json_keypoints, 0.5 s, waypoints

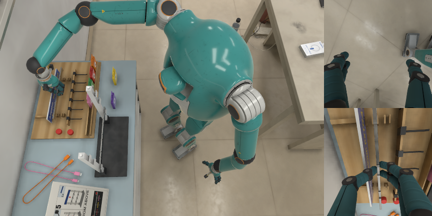R 595 -363 856, 2 -1 -100, -86 50 -2, 1, tips 0 -9 144, 12 10 146, -12 10 146. L 30 364 351, 0 0 -100, 2 -100 0, 126, tips 0 75 145, 12 -74 147, -12 -74 147. Base. Camera 452 364 1916, -23 -33 -92, -85 53 3
{"right": {"points": [592.2, -361.8, 976.3, 603.6, -368.0, 856.5, 585.4, -357.4, 856.1], "thumb": [0.0, -8.6, 144.3], "index": [11.5, 9.6, 146.5], "middle": [-11.5, 9.7, 146.4]}, "left": {"points": [29.7, 364.3, 471.4, 31.9, 291.2, 351.4, 28.4, 437.2, 351.3], "thumb": [0.0, 75.1, 145.5], "index": [11.5, -74.0, 146.6], "middle": [-11.5, -74.0, 146.6]}, "base": [0.0, 0.0, 0.000]}

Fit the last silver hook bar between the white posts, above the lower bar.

{"right": {"points": [521.1, -352.7, 1045.8, 530.2, -357.8, 925.8, 512.8, -347.9, 925.7], "thumb": [0.0, 19.4, 126.3], "index": [11.5, -16.4, 132.4], "middle": [-11.5, -15.3, 132.4]}, "left": {"points": [29.8, 364.4, 471.4, 32.1, 291.2, 351.5, 28.6, 437.3, 351.3]}, "base": [-0.1, 0.1, 0.000]}
